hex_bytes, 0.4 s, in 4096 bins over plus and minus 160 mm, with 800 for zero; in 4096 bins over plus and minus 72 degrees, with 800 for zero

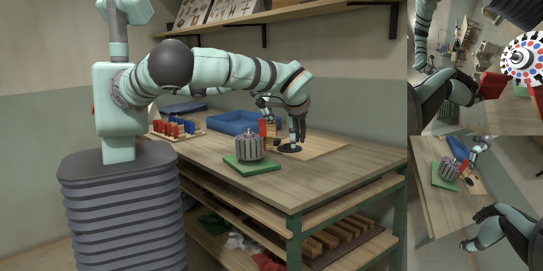R 229 262 813, 0 100 1, 48 0 88, 52, tips 13 7 105, 17 72 105, 4 72 105. L 233 276 1145, 37 90 -23, 49 2 87, 2, tips 13 -32 104, 18 -46 105, 4 -46 105. Base. Camera 1286, -2 27 96, 100 8 0

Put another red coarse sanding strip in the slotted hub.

8008008008008008005888008008008008008008008008008348048707FF807805FF5800800800800800800800800800800800800
